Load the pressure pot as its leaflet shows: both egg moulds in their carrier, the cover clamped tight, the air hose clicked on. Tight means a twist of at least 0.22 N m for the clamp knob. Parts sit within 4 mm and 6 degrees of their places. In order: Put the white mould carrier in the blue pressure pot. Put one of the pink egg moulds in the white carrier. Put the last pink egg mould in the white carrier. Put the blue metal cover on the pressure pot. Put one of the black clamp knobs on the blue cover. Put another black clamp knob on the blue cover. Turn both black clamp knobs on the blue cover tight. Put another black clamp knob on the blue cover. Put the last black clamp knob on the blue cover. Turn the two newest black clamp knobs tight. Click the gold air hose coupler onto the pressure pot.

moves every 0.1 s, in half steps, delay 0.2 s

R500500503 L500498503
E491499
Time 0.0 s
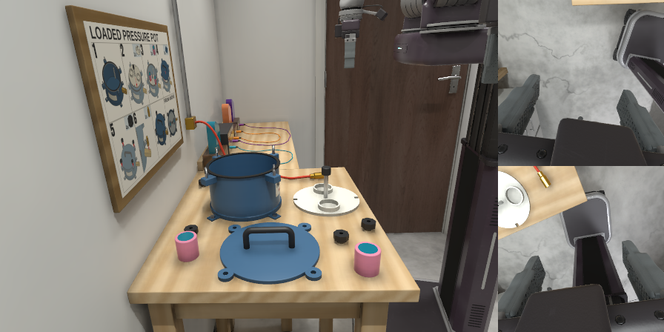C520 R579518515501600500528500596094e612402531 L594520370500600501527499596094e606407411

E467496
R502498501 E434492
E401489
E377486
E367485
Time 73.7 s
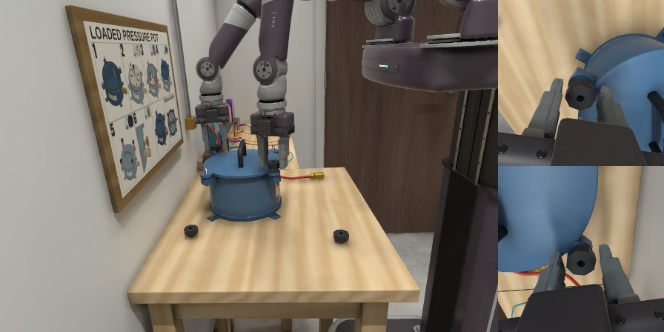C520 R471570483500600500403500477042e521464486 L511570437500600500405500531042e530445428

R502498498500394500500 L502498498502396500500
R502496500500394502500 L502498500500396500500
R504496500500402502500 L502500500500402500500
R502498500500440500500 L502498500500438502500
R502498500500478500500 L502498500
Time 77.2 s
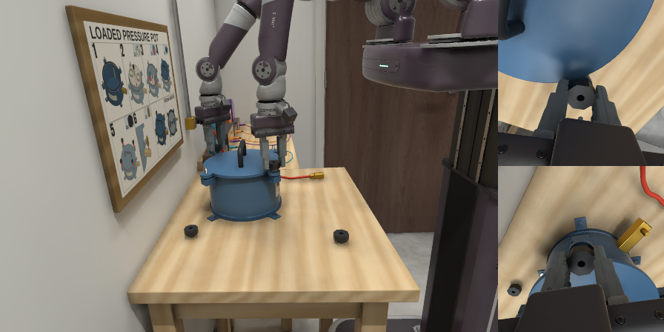C520 R471570483501600500586499551030e521464486 L511570436501600500600499501030e530446427

R500498500500606502500 L502498500500604502500
R500498500500606502500 L502498500500604502500
R500498500500606502500 L502498500502606502500
R500498500500606502500 L502498500502606502500
R500498500500604502500 L502498500500606502500
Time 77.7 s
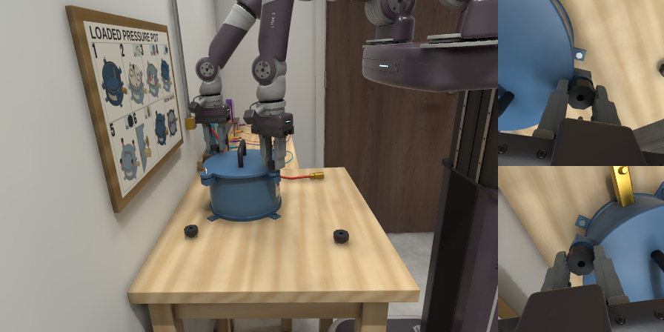C520 R471570483501600500590499456030e521464486 L510570436501600499555499417030e530446428

R502498500500598502500 L502498500500598502500
R502498500500562502500 L502498500502560502500
Re492498498 L502498500502522502500e490496503
R502498500500504500500
hold
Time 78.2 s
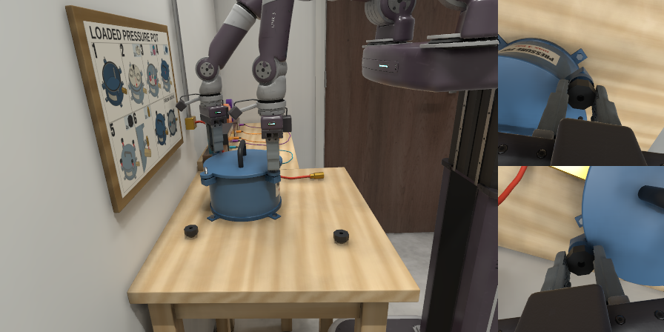C520 R471570483501600500543500410030e521464486 L510570436500600500491500400030e529445428

hold
R502498500500456502515 L502498500502456500515
R502498500500412502512 L502498500502412500512
R502498500502396500500 L502498500502396500500
R502498498502396500500 L502498500500394500500
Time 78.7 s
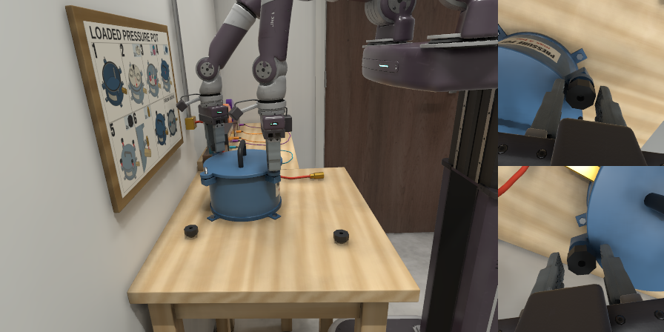C520 R470570483500600500569500427043e521464486 L510570436500600500523500403043e529445428

R502498498500394500500 L502498498500394500500
R504498500500394500500 L502498500500396500500
R504498500500396500500 L502498500502396500500
R502498500500396500500 L502498500502394500500
R502498500502396500500 L502498498500394500500
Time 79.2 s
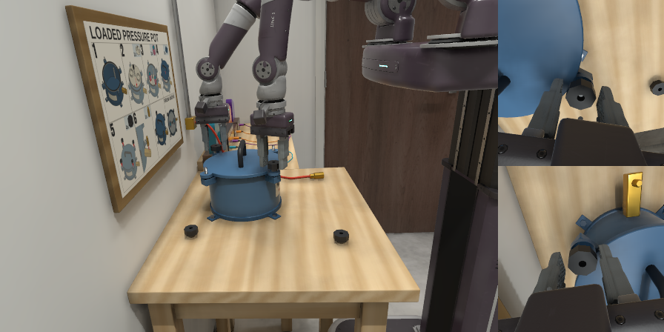C520 R470570483500600500599500517042e521464486 L510570436500600500594500466042e529445428

R502498500502396500500 L502498500500396500500
R504498498500396500500 L502498500500394500500
R504498500500394500500 L502498500500394500500
R502498500502394500500 L502498500502394500500
R502498500502396500500 L502500500502394500500
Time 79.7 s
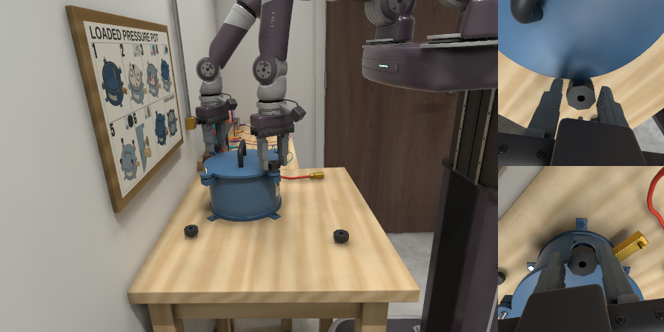C520 R470570483499600500540500592042e521464486 L510570436500600500580500560042e529445428

R502498498500396500500 L502500498502396500500
R502498500500396500500 L504498498500396498500
R502498500502396500500 L504498500500394498500
R504498500502394500500 L502498500502394500500
R504498498500394500500 L502498500502394502500
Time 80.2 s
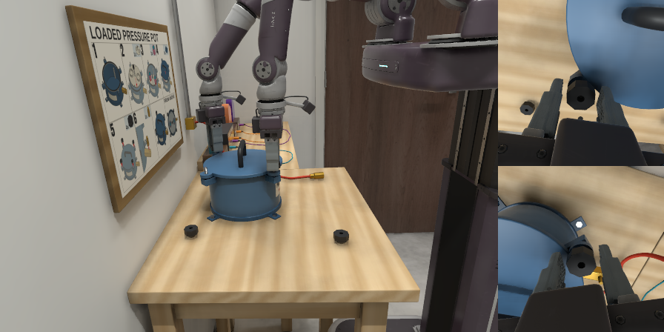C520 R470570483500600500446500584042e521464486 L510570436501600500493500600042e529445428

R502498498500396500500 L502498498500394500500
R502498500500396500500 L502500500500396500500
R502498500500394500500 L502500500502396500500
R502498500502394502500 L502498500502394500500
R502498500502396502500 L502498498500394500500
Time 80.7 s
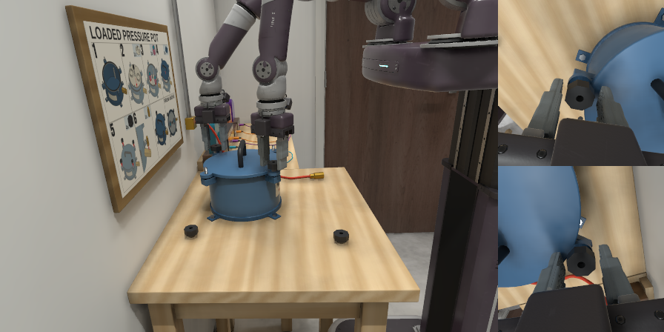C520 R471570483501600499400501502042e521464486 L510570436500600500413500550042e529445428

R502496498500396500500 L502498498500394500500
R502496500500396500500 L502498500500394500500
R502498500500396500500 L502498500502394500500
R502500500500402500500 L502498500502404500500
R502498498500438500500 L502498500500440500500
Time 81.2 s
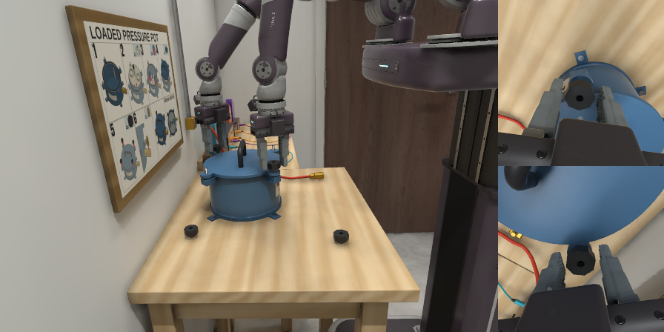C520 R471570483501600500443500418042e521464486 L510570436500600500411500454042e529445428

hold
L502498500500498502500
L502498500500500502500
hold
hold
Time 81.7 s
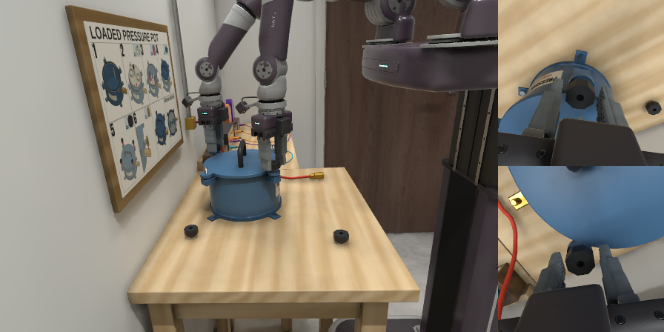C520 R470570483501600500468500405042e521464486 L510570436500600500427500432042e529445428

R502498500500500502460 L502498498500500500460
R502498500500500502460 L502498498500500500460
R502498500500500500460 L502498498500500500469
hold
hold
